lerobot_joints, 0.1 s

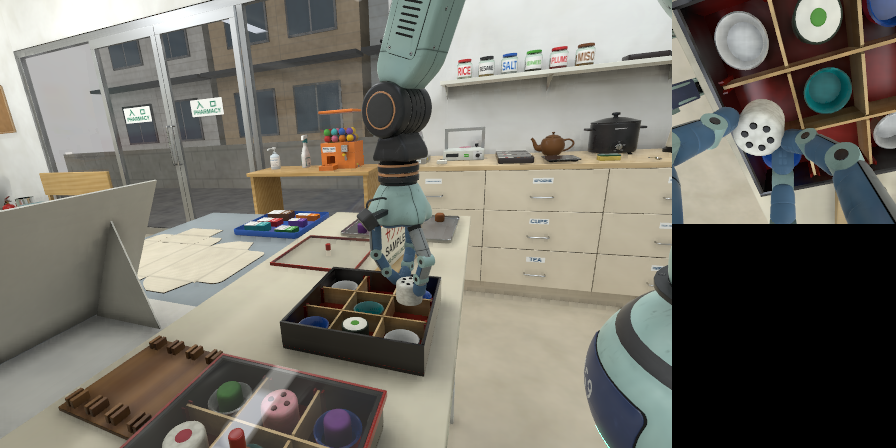R joints 18 18 133 6 22 22, 317 -110 83, -1 0 -100, 70 -71 -1, 24, tips 0 -47 147, 6 2 147, -6 2 147. Torso joints 290. Base. Camera 206 392 320, 38 -88 -27, -92 -38 -7
{"j1.pos": 18.2, "j2.pos": 18.3, "j3.pos": 133.1, "j4.pos": 5.7, "j5.pos": 22.5, "j6.pos": 21.8, "grip.pos": 17, "thumb_x.pos": 0.0, "thumb_y.pos": -47.4, "thumb_z.pos": 146.6, "index_x.pos": 5.7, "index_y.pos": 1.8, "index_z.pos": 147.0, "middle_x.pos": -5.7, "middle_y.pos": 2.0, "middle_z.pos": 147.0, "t1.pos": 289.9, "forward.pos": 0.0, "left.pos": 0.0, "turn_left.pos": 0.0}

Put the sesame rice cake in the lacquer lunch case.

{"j1.pos": 18.0, "j2.pos": 21.3, "j3.pos": 133.4, "j4.pos": 6.6, "j5.pos": 19.2, "j6.pos": 21.1, "grip.pos": 15, "thumb_x.pos": 0.0, "thumb_y.pos": -39.1, "thumb_z.pos": 145.7, "index_x.pos": -7.2, "index_y.pos": -3.8, "index_z.pos": 139.2, "middle_x.pos": 7.3, "middle_y.pos": -4.2, "middle_z.pos": 139.2, "t1.pos": 289.8, "forward.pos": -0.1, "left.pos": -0.1, "turn_left.pos": 0.0}
